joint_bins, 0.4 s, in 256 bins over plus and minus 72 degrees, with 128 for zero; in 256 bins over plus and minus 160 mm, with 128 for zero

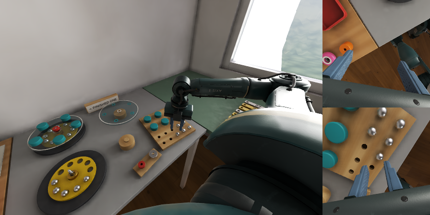R joints 62 84 -68 124 -96 86 92, 343 -362 77, 1 1 -100, -80 -60 -1, 30. L joints 111 69 -96 137 -74 94 -155, 300 240 185, 0 0 -100, -69 -72 1, 88. Torso joints 348. Base. Head -41 38. Camera 95 -56 489, 60 -52 -61, -65 -76 0

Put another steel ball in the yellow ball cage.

125 129 126 127 125 123 126 70 128 128 128 128 128 128 128 205 128 128 128 128 128 128
